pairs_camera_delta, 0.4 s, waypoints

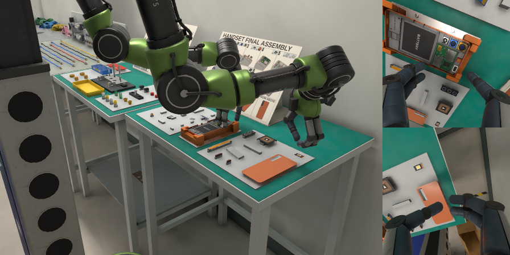R 290 42 916, 2 90 43, 37 39 -84, 10, tips 0 -14 129, 12 13 131, -12 13 131. L 133 -27 1173, -8 95 31, 60 -20 77, 79, tips 0 48 146, 12 -47 147, -12 -48 147. Base. Camera 527, -2 -90 -43

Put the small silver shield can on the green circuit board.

R: position x=+0 y=+0 z=+1 rotation rx=-0.1 ry=-0.5 rz=-0.3 grip=-1 thumb thumb_x=+0 thumb_y=+0 thumb_z=+0 index index_x=+0 index_y=-1 index_z=+0 middle middle_x=+0 middle_y=-1 middle_z=+0 | L: position x=+0 y=+0 z=+0 rotation rx=+0.2 ry=+0.1 rz=+0.1 grip=-38 thumb thumb_x=+0 thumb_y=-20 thumb_z=-16 index index_x=+0 index_y=+20 index_z=-16 middle middle_x=+0 middle_y=+20 middle_z=-16 | base forward=+0 left=+0 turn_left=+0.0
